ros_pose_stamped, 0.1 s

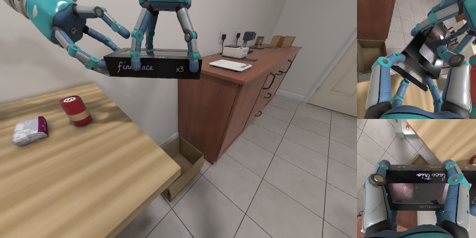R 438 36 159, 2 1 -100, 71 70 2, 126, tips 0 -71 123, 72 0 122, 0 72 122, -72 0 122. L 438 157 157, 2 -76 -65, -3 -65 76, 68, tips 0 60 123, 38 0 123, 0 -22 123, -38 0 123. Base. Camera 163 3 214, 78 3 -62, 4 -100 0
right_pose: {position: {x: 0.4377, y: 0.0357, z: 0.1591}, orientation: {x: 0.385, y: 0.923, z: 0.009, w: 0.007}}
right_gripper: {position: 0.1261}
right_thumb: {thumb_x: 0.0000, thumb_y: -0.0715, thumb_z: 0.1226}
right_index: {index_x: 0.0723, index_y: 0.0000, index_z: 0.1221}
right_middle: {middle_x: 0.0000, middle_y: 0.0722, middle_z: 0.1224}
right_ring: {ring_x: -0.0721, ring_y: 0.0000, ring_z: 0.1220}
left_pose: {position: {x: 0.4384, y: 0.1569, z: 0.1568}, orientation: {x: 0.908, y: -0.009, z: 0.013, w: 0.419}}
left_gripper: {position: 0.0681}
left_thumb: {thumb_x: 0.0000, thumb_y: 0.0599, thumb_z: 0.1232}
left_index: {index_x: 0.0384, index_y: 0.0000, index_z: 0.1234}
left_middle: {middle_x: 0.0000, middle_y: -0.0216, middle_z: 0.1231}
left_ring: {ring_x: -0.0381, ring_y: 0.0000, ring_z: 0.1229}
base: {forward: 0.0000, left: 0.0000, turn_left: 0.000}

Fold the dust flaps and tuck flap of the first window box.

right_pose: {position: {x: 0.4374, y: 0.0359, z: 0.1592}, orientation: {x: 0.385, y: 0.923, z: 0.009, w: 0.007}}
right_gripper: {position: 0.1152}
right_thumb: {thumb_x: 0.0000, thumb_y: -0.0512, thumb_z: 0.1274}
right_index: {index_x: 0.0513, index_y: -0.0050, index_z: 0.1271}
right_middle: {middle_x: -0.0010, middle_y: 0.0482, middle_z: 0.1275}
right_ring: {ring_x: -0.0491, ring_y: -0.0060, ring_z: 0.1270}
left_pose: {position: {x: 0.4385, y: 0.1543, z: 0.1589}, orientation: {x: 0.918, y: -0.011, z: 0.015, w: 0.395}}
left_gripper: {position: 0.0676}
left_thumb: {thumb_x: 0.0000, thumb_y: 0.0598, thumb_z: 0.1229}
left_index: {index_x: 0.0385, index_y: 0.0000, index_z: 0.1234}
left_middle: {middle_x: 0.0000, middle_y: -0.0212, middle_z: 0.1229}
left_ring: {ring_x: -0.0385, ring_y: 0.0000, ring_z: 0.1234}
base: {forward: 0.0000, left: 0.0000, turn_left: 0.001}
